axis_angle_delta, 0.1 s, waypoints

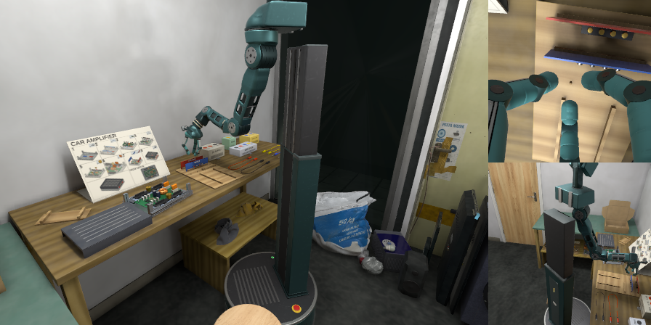R 377 -348 960, 15 -4 -99, -97 -20 -14, 29, tips 0 -22 153, 20 11 153, -20 11 153. Base. Camera 389 1072 1422, -20 -91 -35, -98 22 0

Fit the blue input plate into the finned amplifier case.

position: -2.2 -3.7 -2.9; rotation: 0.75 0.19 -0.64 10.1; gripper: 2.8; thumb: 0.0 -0.1 0.0; index: 0.1 0.0 0.0; middle: 0.0 0.0 0.0
base: 0.0 0.0 0.0
